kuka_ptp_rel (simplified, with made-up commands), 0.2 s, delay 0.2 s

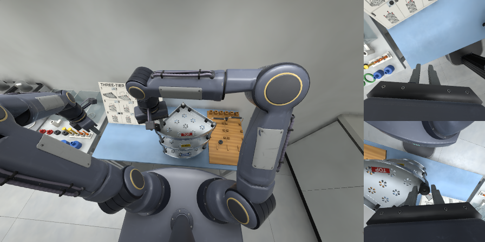R joints -31 44 44 87 -35 82 -118, 300 136 340, 0 0 -100, -36 93 0, 35. L joints 30 7 -12 107 -17 53 -64, 309 476 231, 0 0 -100, -50 -86 0, 20. Torso joints 523. Base. Camera 43 7 784, 55 4 -84, 8 -100 0

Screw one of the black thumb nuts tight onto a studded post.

R: PTP_REL {A1 -0.06, A2 0.05, A3 0.01, A4 -0.06, A5 -0.04, A6 0.03, A7 -0.19}
R: GRIP(0.0)
